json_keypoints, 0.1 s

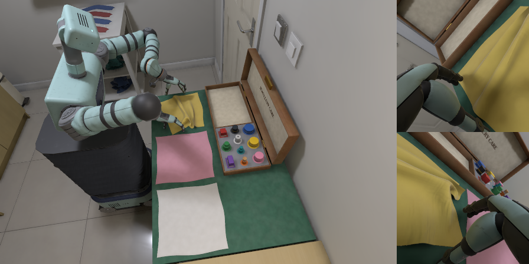R 446 -114 17, 11 -4 -99, 93 -34 12, 81, tips 13 -11 103, 18 89 104, 4 89 105. L 474 103 50, 0 0 -100, -100 0 0, 81, tips 13 10 103, 17 -88 105, 4 -90 105. Base. Camera 535 -813 883, 3 60 -80, 99 -13 -7
{"right": {"points": [432.9, -109.5, 136.0, 399.4, -97.0, 10.9, 493.3, -131.1, 22.8], "thumb": [12.7, -10.7, 103.1], "index": [17.7, 89.3, 104.2], "middle": [3.8, 89.3, 105.1]}, "left": {"points": [474.6, 102.9, 170.0, 424.0, 102.7, 50.1, 524.6, 102.8, 49.9], "thumb": [13.0, 10.2, 103.4], "index": [17.4, -88.3, 104.5], "middle": [3.5, -89.9, 105.3]}, "base": [0.0, 0.0, 0.000]}

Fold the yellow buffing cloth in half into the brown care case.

{"right": {"points": [423.2, -106.3, 136.2, 389.5, -94.1, 11.1, 483.4, -128.1, 22.9], "thumb": [12.8, -11.5, 103.0], "index": [17.3, 89.5, 104.4], "middle": [4.1, 90.0, 105.2]}, "left": {"points": [474.3, 102.9, 170.2, 423.7, 102.8, 50.3, 524.3, 102.9, 50.1], "thumb": [12.5, 10.1, 102.9], "index": [17.4, -89.2, 104.5], "middle": [3.4, -90.7, 104.9]}}
